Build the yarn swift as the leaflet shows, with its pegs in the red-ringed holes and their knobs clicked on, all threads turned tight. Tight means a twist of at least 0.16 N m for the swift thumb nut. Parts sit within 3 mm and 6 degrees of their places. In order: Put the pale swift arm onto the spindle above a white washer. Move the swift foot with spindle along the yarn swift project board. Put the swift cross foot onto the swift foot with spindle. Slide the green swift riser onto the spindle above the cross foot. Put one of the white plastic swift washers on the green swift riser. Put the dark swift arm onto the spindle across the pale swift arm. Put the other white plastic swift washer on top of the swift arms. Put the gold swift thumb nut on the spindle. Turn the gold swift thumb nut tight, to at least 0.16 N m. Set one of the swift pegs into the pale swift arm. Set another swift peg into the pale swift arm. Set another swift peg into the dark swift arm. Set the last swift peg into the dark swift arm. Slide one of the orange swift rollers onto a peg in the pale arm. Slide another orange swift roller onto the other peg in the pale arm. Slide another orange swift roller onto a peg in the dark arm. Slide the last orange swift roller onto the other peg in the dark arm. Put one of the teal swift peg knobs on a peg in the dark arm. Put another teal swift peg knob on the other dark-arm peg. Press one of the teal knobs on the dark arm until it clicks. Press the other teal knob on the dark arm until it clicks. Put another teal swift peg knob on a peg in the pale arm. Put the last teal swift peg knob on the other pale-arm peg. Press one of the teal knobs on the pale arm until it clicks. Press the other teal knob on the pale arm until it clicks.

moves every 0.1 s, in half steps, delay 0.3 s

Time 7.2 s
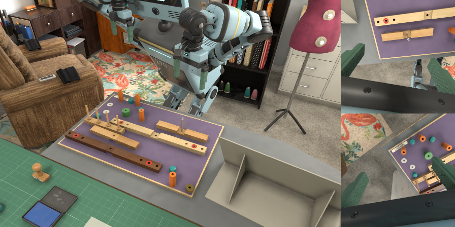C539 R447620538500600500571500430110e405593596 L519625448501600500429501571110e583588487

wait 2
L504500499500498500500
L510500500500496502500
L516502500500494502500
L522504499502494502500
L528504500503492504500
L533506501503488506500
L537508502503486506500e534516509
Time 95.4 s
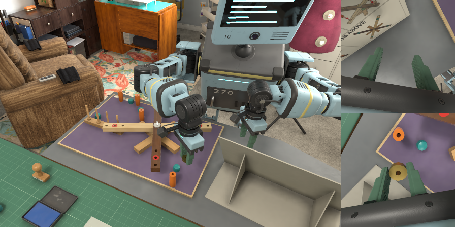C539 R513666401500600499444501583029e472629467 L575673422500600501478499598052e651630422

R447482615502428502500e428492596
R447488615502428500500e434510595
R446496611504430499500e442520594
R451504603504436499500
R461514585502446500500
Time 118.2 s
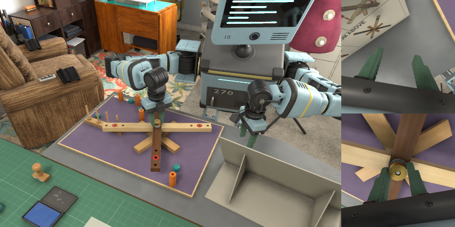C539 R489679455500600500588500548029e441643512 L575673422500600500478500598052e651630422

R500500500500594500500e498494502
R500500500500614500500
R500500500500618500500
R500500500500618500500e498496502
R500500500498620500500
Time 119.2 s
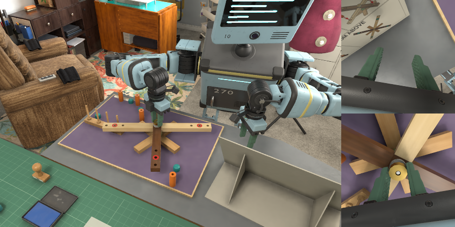C539 R489679455500600500538500408029e441641512 L575673422500600501478499598052e651630422

R500500500498620500500
R500500500498620500500
R500500500500618500500
R500500500500618500500e501492504
R500500500498620500500
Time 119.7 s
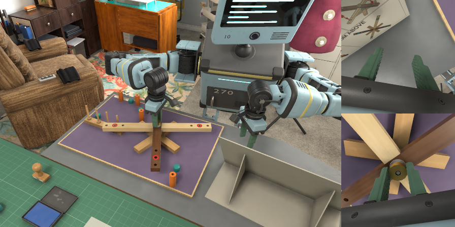C539 R489679455500600500442500418029e441640512 L575673422500600501478500598052e651630422

R500500500498620500500
R500500500500620500500
R500500500500620500500e500490502
R500500500500620500500
R500500500500620500500
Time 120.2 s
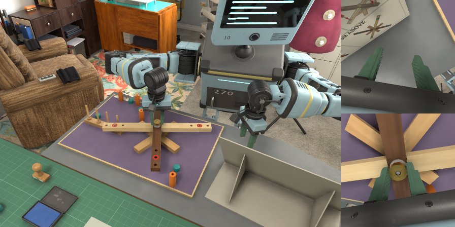C539 R489679455500600500401500514029e441640513 L575673422500600500478500598052e651630422

R500500500500620500500
R500500500500618500500
R500500500500620500500e502492500
R500500500498620500500
R500500500498610500500
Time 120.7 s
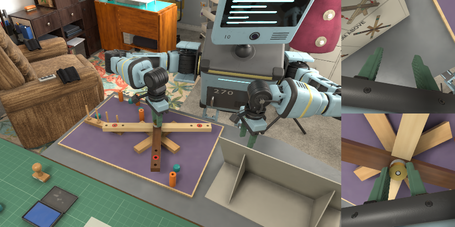C539 R489679455500600500469500595029e441638513 L575673422500600501478499598052e651630422

R500500500500570500500
hold
hold
hold
R500500500500500500515
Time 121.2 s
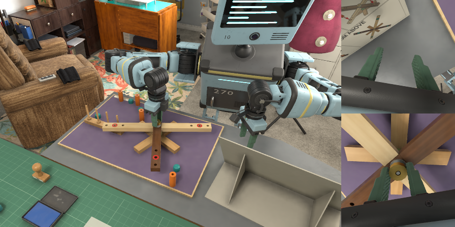C539 R489679455500600500552500585029e441638513 L575673422500600500478500598052e651630422

hold
hold
hold
R500500500500474500500
R500500500500426500500e500500500
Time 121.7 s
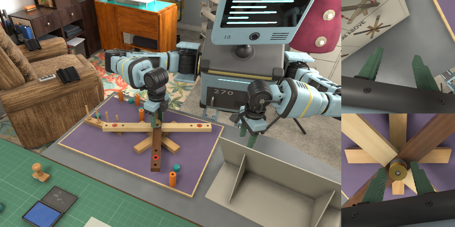C539 R489679455500600500552500585044e441638513 L575673422500600500478500598052e651630422

R500500500500394500500
R500500500500382500500
R500500500500380500500e500498502
R500500500500380500500
R500500500500380500500
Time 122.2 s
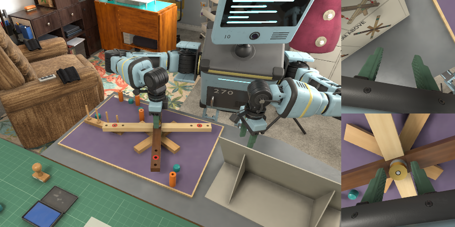C539 R489679455500600500487500599044e441638513 L575673422500600501478499598052e651630422

R500500500500382502500
R498500500500380502500
R500500500500380500500e500498502
R500500500500380500500
R500500500500382500500
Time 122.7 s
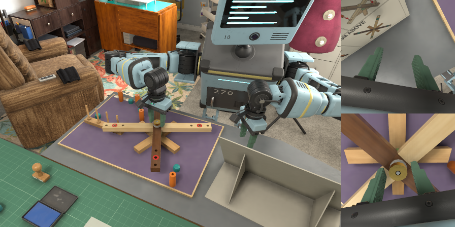C539 R489679455499600500405500533044e441639512 L575673422500600500478500598052e651630422

R500500500502380500500
R500500500502380500500
R500500500500380500500e502498500
R500500500500380500500
R500500500500380500500
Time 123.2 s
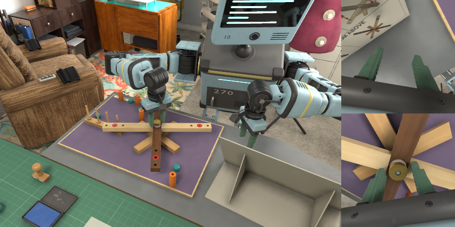C539 R489679455500600500429500430044e441641512 L575673422500600501478500598052e651630422

R500502500500380500500
R500500500500380500500
R500500500500382502500e499502496
R500500500500380502500
R500500500500380500500
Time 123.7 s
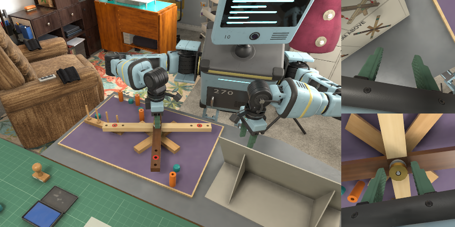C539 R489679455500600500531500405044e441642512 L575673422500600501478499598052e651630422

R500500500502380500500e498500498
R500500500502380500500
R500498500500382500500
R500500500500382500500
R500500500500408502500e500498498
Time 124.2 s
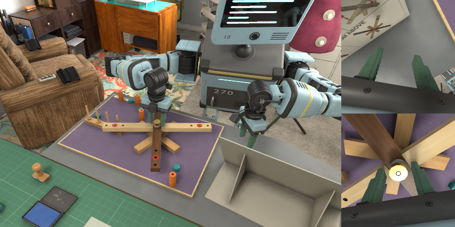C539 R489679455500600500599500486044e441642512 L575673422500600501478500598052e651630422

R500500500500454502500
hold
hold
hold
R500500500500500500460
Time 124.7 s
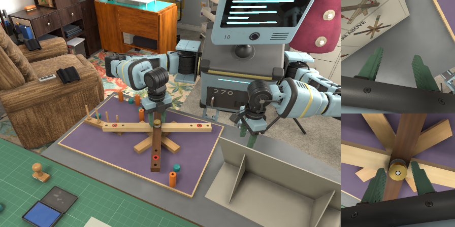C539 R489679455500600500588500548044e441643512 L575673422500600500478500598052e651630422

R500500500500500500460
R500500500500500500460
hold
hold
R500500500500500500460
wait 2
R500500500500526500500
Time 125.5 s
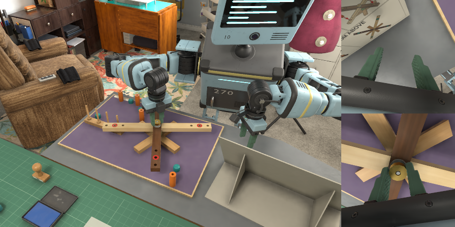C539 R489679455500600500588501548027e441643512 L575673422500600501478500598052e651630422

R500500500500570500500
R500500500500600498500
R500502500498610498500e500496502
R500500500498610500500
R500500500500612500500
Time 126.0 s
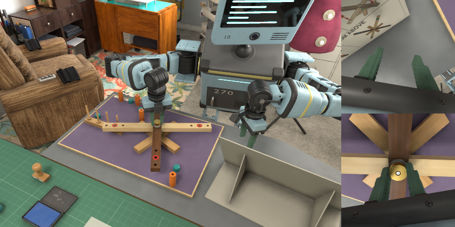C539 R489679455500600500600500506027e441643512 L575673422500600501478500598052e651630422

R500500500500614498500e498494502
R500500500498614500500
R500500500498612500500
R500500500498612500500e501494504 Le498500500
R500502500498612500500
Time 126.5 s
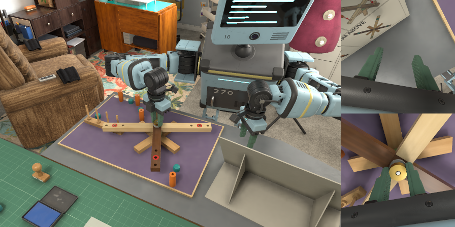C539 R489679455500600500556500417027e441641512 L575673422500600500478500598052e651630422

R500500500498612500500
R498502500498612500500
R498502500498612498500e501494506
R498502500500614500500
R500502500500614500500
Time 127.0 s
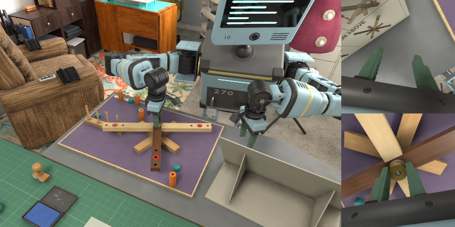C539 R489679455500600500458500409027e441641512 L575673422500600500478500598052e651630422

R500500500498612500500
R500500500498612500500e502490502
R500500500500612500500
R500500500500612500500
R500500500500612500500
